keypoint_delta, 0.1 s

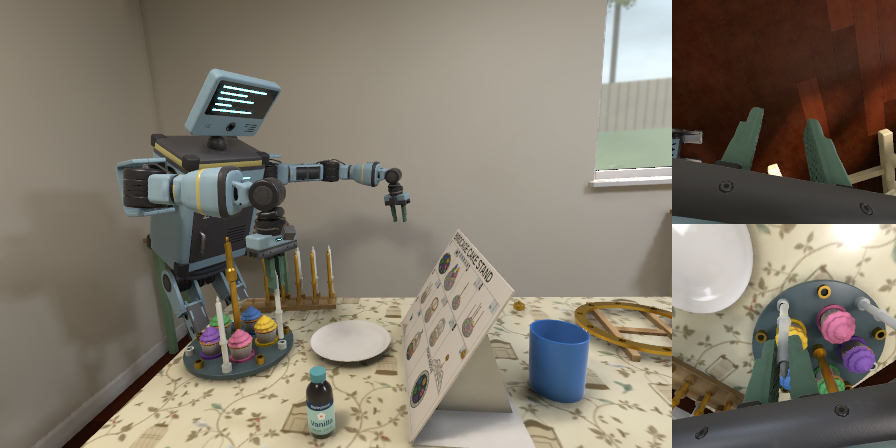R -159 283 793, -1 100 1, -65 0 -76, 10. L 283 318 1663, 12 99 2, 78 -8 -62, 40. Base. Camera 470, -1 19 98, 100 6 0

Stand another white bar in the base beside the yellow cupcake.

R499506501495500493509500508 L500500500 B500500500
